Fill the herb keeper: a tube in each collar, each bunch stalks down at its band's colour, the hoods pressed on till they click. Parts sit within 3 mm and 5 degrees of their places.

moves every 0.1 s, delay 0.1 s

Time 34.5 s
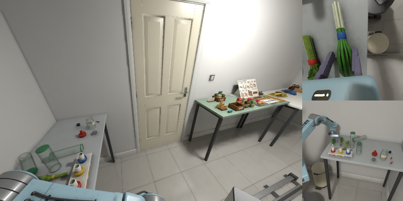C525 R358669287547585522543499410036e405585279

hold
hold
hold
hold
R502487502501501502500
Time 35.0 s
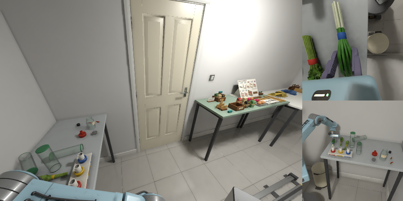C525 R358669287547585522543499410034e405585279

R504472506502504504500
R511461516506511509500
R518458526510518514500
R521457531511521518500
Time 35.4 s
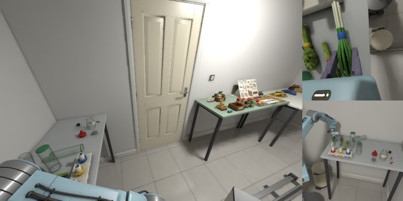C525 R362657292541588523532510406034e410575280

R522459533510522520500
R522463535508522521500
R523466539507522523500
R524471542505521524500
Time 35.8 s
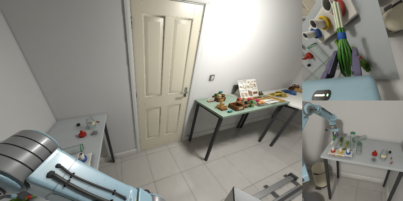C525 R371640307521595525493527404034e428553283

R524476542504520525500
R523480544502519526500
R523484545500519526500
R522491547498519524500
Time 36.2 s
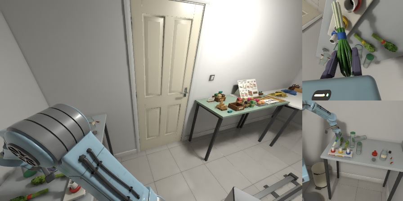C525 R383629328489595528451519415034e453537288

R520496544497517521500
R515500535497514516500
R510501523497510511500
R504501512
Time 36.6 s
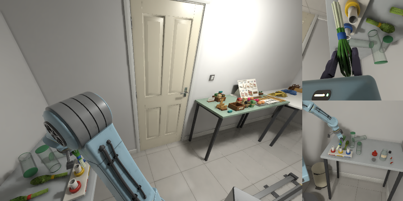C525 R390628343471591528431500428034e461534294

R501500504500501501500
R500500500
R500500500500500500500
hold
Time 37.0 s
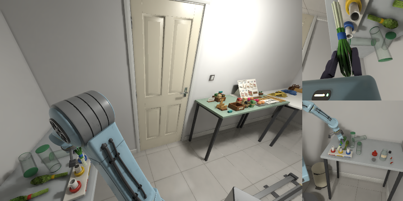C525 R391629344470591528430499429034e461534294

hold
hold
R495494505504500505500
R489488511509500510500
R486485514512500512500
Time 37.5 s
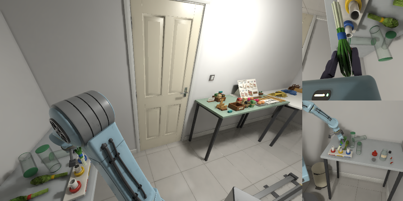C525 R389627346466588532430499429034e462534293

R485484515513500513500
R485485514512500514500
R486487513512500514500
R488495511512500512500
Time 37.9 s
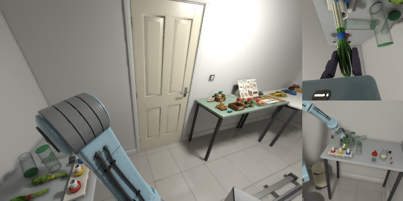C525 R383620353450573547430499428034e457535286

R490504508510501510500
R494519505506501506500
R498533503502500502500
R500538501
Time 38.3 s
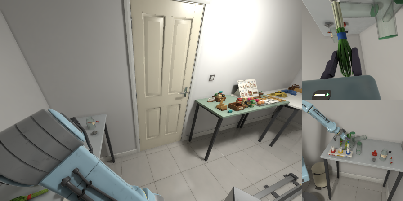C525 R379625356443560556430499429034e444541280

R500534500
R500526499
R500519500
R501510500
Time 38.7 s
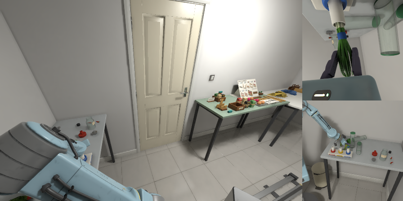C525 R379638356443560556430499429034e435547281

hold
hold
hold
R499500500500500500520
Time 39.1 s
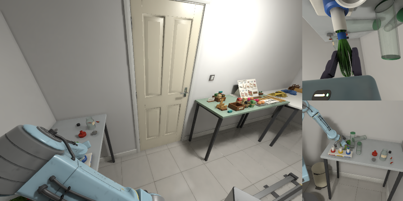C525 R379640356443560556430499429034e435547281

hold
R500500500
hold
hold
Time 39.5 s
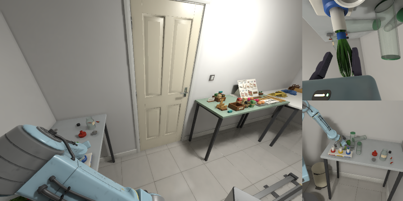C525 R379640356443560556430499429054e435547281

hold
R510500488
R519501476500499499500
R517503470500497494500
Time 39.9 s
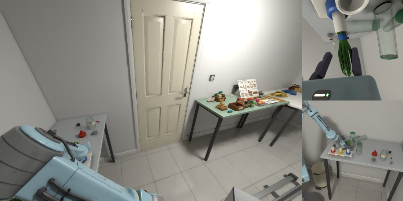C525 R382640352443560555430499429054e436547280

R509508471501494487500
R497513472501490480500
R487516474500487476500
R481516477499486475500
